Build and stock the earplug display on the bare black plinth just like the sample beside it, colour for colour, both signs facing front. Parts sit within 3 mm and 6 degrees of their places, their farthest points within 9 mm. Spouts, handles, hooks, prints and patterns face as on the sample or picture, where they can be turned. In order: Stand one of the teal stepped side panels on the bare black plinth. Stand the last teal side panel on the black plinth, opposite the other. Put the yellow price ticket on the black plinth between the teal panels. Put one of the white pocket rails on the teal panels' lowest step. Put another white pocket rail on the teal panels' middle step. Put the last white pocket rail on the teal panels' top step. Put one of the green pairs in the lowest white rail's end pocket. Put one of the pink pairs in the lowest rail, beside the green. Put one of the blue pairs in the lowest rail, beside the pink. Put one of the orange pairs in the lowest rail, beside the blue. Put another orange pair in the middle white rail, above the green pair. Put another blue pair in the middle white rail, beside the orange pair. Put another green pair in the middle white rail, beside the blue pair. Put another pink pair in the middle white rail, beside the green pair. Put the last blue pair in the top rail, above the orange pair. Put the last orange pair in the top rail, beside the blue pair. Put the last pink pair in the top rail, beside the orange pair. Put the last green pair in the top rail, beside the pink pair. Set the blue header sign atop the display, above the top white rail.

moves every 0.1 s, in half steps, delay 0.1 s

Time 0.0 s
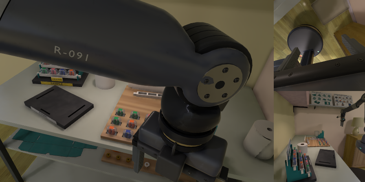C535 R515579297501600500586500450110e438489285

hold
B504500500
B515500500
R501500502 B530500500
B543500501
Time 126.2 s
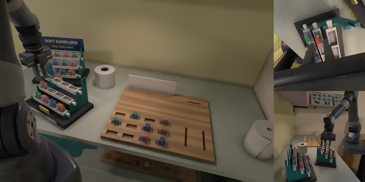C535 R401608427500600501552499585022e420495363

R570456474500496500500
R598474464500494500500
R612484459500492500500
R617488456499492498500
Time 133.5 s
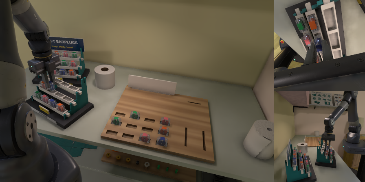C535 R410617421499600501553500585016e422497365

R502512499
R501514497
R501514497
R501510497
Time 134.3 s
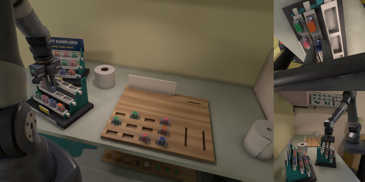C535 R410621421499600501553500585016e422498368

R501500497500500500510
R501500497500500500506
hold
hold
hold
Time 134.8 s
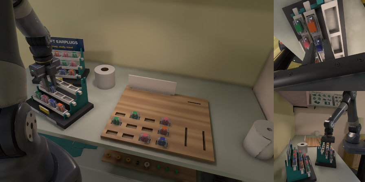C535 R410621421499600501553500585022e422498368

hold
R502484499
R502468499
R502446499
R504430498
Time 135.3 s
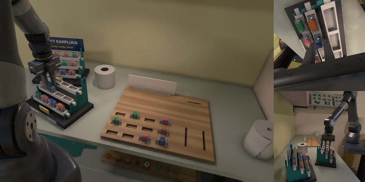C535 R410614421499600501553500585022e423495363

R519428492
R537436485500498500507
R567456473500494500500
R595480461500490500500
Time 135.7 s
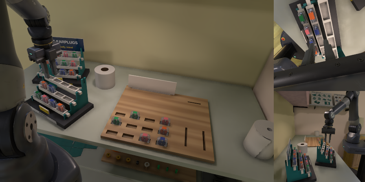C535 R418601418499600501551500586029e427490352

R612494454500486500500
R616500454499484498500
R616516454499482498500
R614532455500482500500
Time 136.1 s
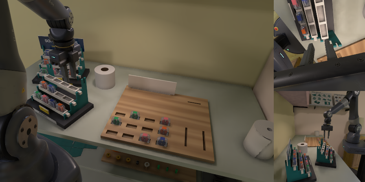C535 R443602408499600501540500592029e435488346

R610542455500482500500
R612548454501482497500
R611550457501484497500
R607550459499486498500
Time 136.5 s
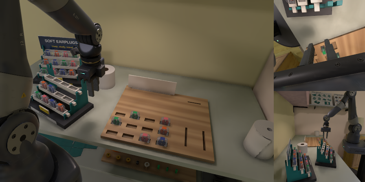C535 R467612399499600501528499596029e445490348

R593554462499490498500
R574558470501494497500
R544554481501496497500
R520544491
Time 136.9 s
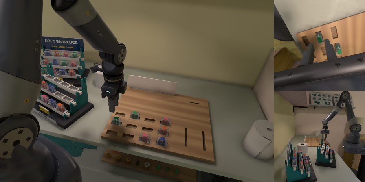C535 R483624393500600501523499597029e456495355

R504522498
R500508500
hold
hold
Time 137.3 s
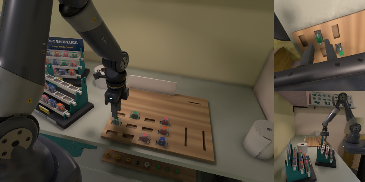C535 R483627393500600501523499597029e458496357

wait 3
R499500498
hold
hold
R499512498
R499524498
R500532500
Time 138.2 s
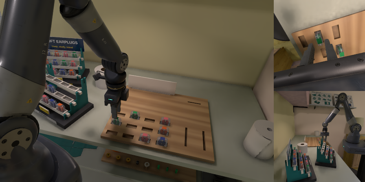C535 R483629393500600501523499597029e459497359

R500534500498500501500
R499530498
R501522497500500500497
R502514499502500499496
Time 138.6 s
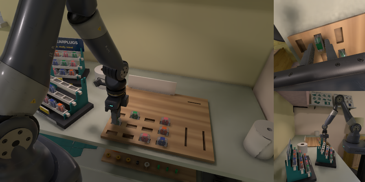C535 R483636393500600500523500597026e463501363

R499508498
R499504498500500500497
hold
R500498500500500500497
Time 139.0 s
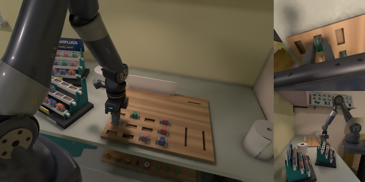C535 R483637393500600500523500597022e463502364

hold
R500498500500500500497
hold
R501498497500500500497
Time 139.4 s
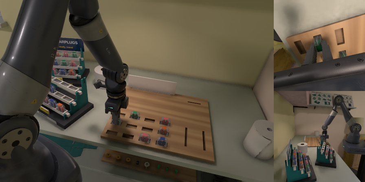C535 R483637393500600500523500597016e463502364

R499486498
R500470500
R498448501500500500496
R490430503500502500509
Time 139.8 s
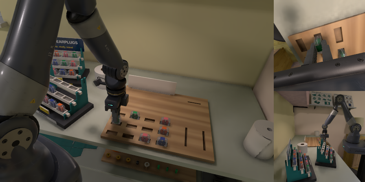C535 R483631393500600500523500597015e460498360

R467426511500504500500
R441430520500506500500
R416442529500510500500
R398448534501514502500
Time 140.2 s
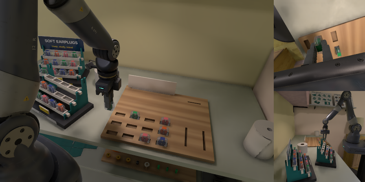C535 R471616397501600501528499596016e447491351

R393452537501518502500
R389454539499520503500
R389464539499520503500
R386476540501520502500
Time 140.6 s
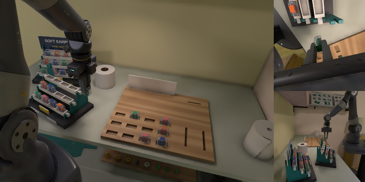C535 R446606406500600500541500591016e436488347

R387492539501518502500
R389506539501516502500
R416528529501510502500
R445546520502506504500
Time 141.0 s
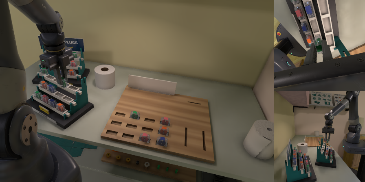C535 R424607413500600501551499586016e429490353

R472548511
R492540502
R501524497
R502508499
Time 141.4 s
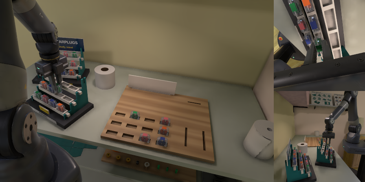C535 R420616415499600501552500585016e427493360

hold
hold
R502502499
R502506499
R502508499
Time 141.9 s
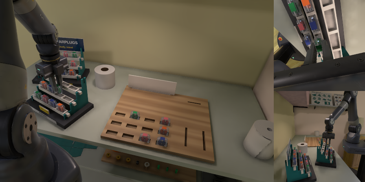C535 R420616415499600501552499585016e427494361

R502510499
R502512499
R501512497
R501512497
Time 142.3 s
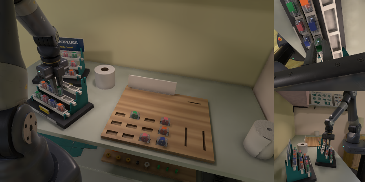C535 R420619415499600501552500585016e427495363

R501512497
R502508499
hold
hold
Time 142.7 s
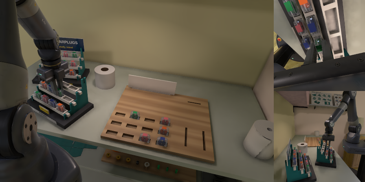C535 R420621415499600501552500585016e427495364

R502500499500500500510
R502500499500500500506
hold
hold
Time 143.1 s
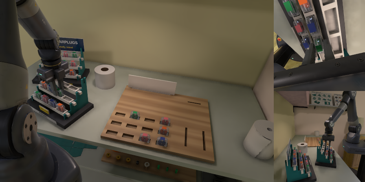C535 R420621415499600501552500585022e427496364

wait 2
R501484497
R502466499
R502442499
R505424497
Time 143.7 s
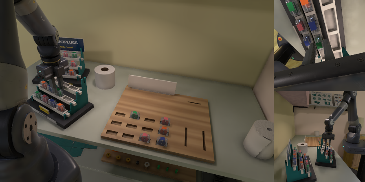C535 R420614415499600501552500585022e427493359

R519430490
R542450480500498500507
R573484466499494498500
R597506453499492498500
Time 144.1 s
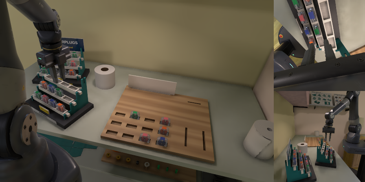C535 R429604411499600501550499586029e431488348

R610518446500490500500
R618522444500488500500
R619524443500486500500
R618524442499486498500
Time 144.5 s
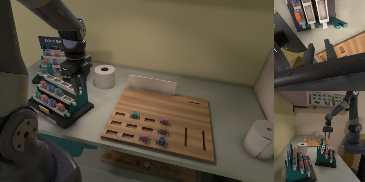C535 R454608399499600501543499590029e439488344

R618524442499486498500
R619524443499484498500
R618524444499486498500
R619524443499486498500
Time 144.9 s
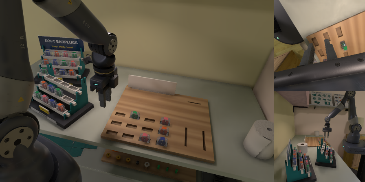C535 R480613387499600501533500594029e449489344

R619524443501486497500
R618526444501488497500
R601532451499492498500
R581538461499494498500
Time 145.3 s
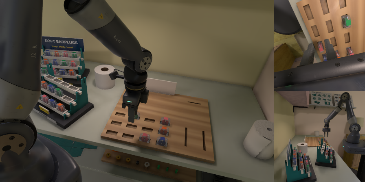C535 R504619375499600501525499597029e464494344

R553544476
R526542489
R505526497
hold
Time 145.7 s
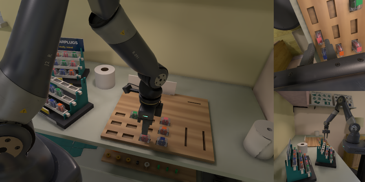C535 R512627372500600501523499597029e473498346

R499500498
hold
R500502500
R500510500
R500522500
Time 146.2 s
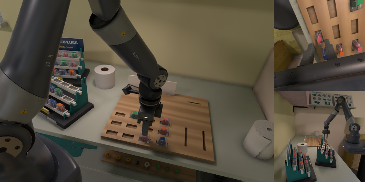C535 R512628372500600501523499597029e474499347

R500530500
R499534498
R499528498
R499522498500500500497
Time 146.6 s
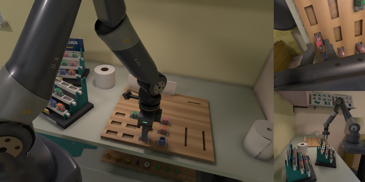C535 R512634372500600501523499597029e478503350

R500514500
R500508500
R500504500500500500497
hold
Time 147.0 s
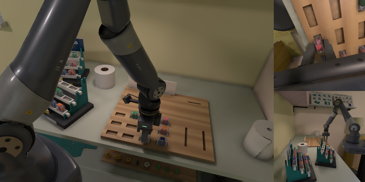C535 R512637372500600501523500597023e480504351

R499498498500500500497
hold
R499498498500500500497
hold
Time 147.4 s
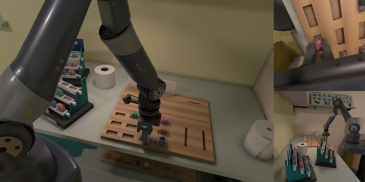C535 R512637372500600500523500597017e480504351

R500500500502500499497
hold
R500500500500500500500
hold
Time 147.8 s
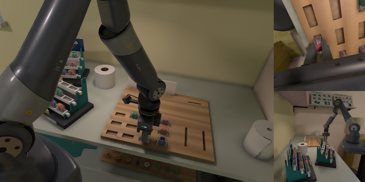C535 R512637372500600501523499597016e480504351

hold
hold
R499486498
R500468500
R498446501
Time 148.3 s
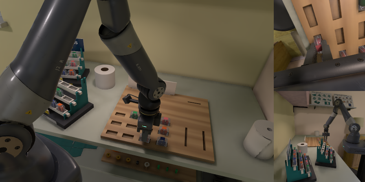C535 R512635372500600501523499597016e477502349

R490434503
R468436512500502500500
R443446526500506500500
R416458538500508500500
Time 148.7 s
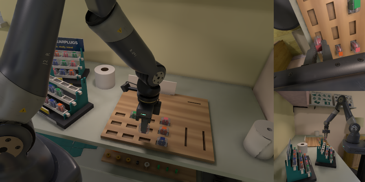C535 R507622374500600501524499597016e465494345

R397470545500510500500
R389474550500512500500
R389474550501514502500
R388474548501516502500
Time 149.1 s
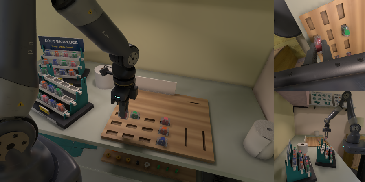C535 R485615384501600501532499595016e450489344

R388474548501516502500
R389474550501516502500
R388474553501516502500
R389476550501514502500
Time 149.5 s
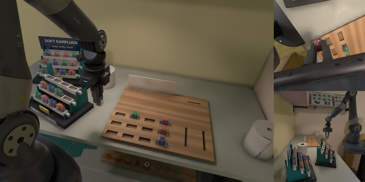C535 R460609395501600501543499590016e439487343

R392476548501512502500
R400480546502510504500
R414492539502508504500
R440520527501506502500
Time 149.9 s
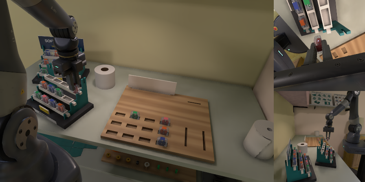C535 R437605405500600501551499586016e433488345

R466546516
R486552508
R496544502
R500524500
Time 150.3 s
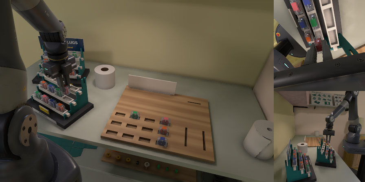C535 R430614408500600501552499585016e431491355

hold
hold
hold
hold
R502502499
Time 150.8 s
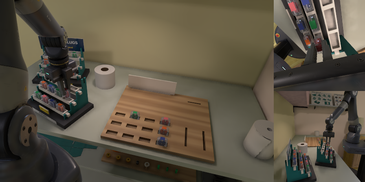C535 R430616408500600501552499585016e431491355

R502506499
R501510497
R501510497
R502510499
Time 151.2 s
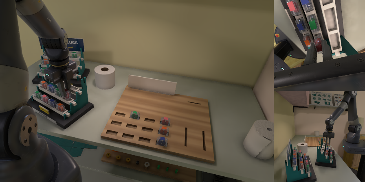C535 R430618408500600501552499585016e431492357

R502512499
R501514497
R501512497
hold
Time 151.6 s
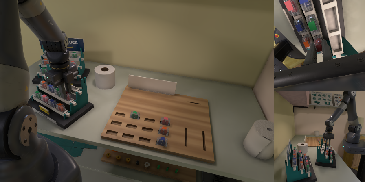C535 R431621408500600502552499585016e431493360

R502502499
hold
hold
R499500498500500500506
hold
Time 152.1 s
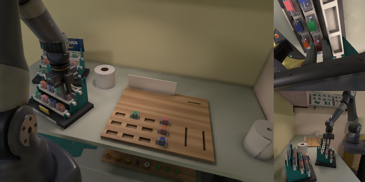C535 R430621408500600501552499585016e431493360

hold
R502500499
hold
hold
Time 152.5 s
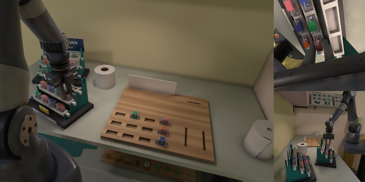C535 R431621408500600501552499585022e431493360

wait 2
R502484499
R502468499
R502448499
R504432498
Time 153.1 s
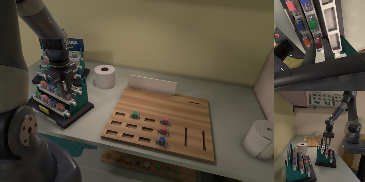C535 R431614408500600501552499585022e431491354

R514432492
R531444486500500500507
R559474475500496500500
R583500465500494500500
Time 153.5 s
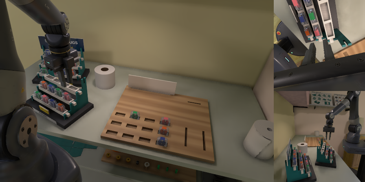C535 R438603405500600502551499586022e433487344

R602514457500492500500
R609518453499490498500
R612520452499488498500
R611522453499488498500
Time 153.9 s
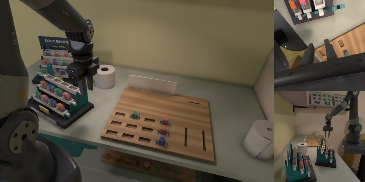C535 R461607396499600502545499589029e440487342

R613522453499486498500
R613520453499486498500
R616522450499486498500
R616522450499486498500
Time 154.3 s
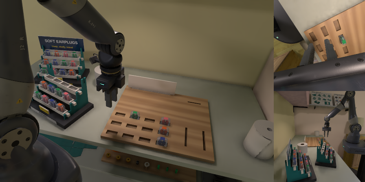C535 R486612385499600501536499593029e451489343

R613522453499488498500
R615522452499488498500
R613522453499488498500
R610524455499490498500
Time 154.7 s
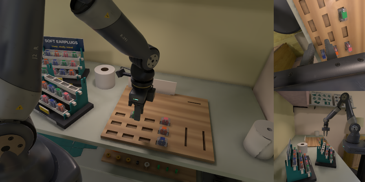C535 R511616375499600501527499596029e466494344

R595532461499492498500
R575540467
R544542481501498497500
R519536492
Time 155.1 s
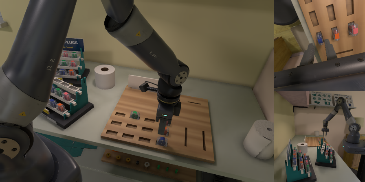C535 R527624368500600501523499597029e479501344

R504520498
R500508500
hold
hold
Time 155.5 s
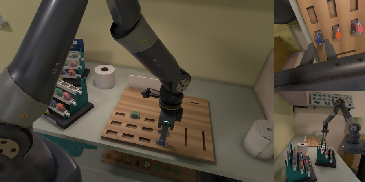C535 R527627368500600501523499597029e481503345

R500510500
R500522500
R500530500
R499532498
R497530499
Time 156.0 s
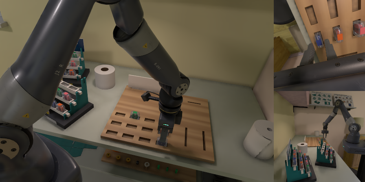C535 R528632369500600501523499597029e485506346

R500522500500500500497
R499516498500500500496
R499508498500500500500
R500502500500500500497
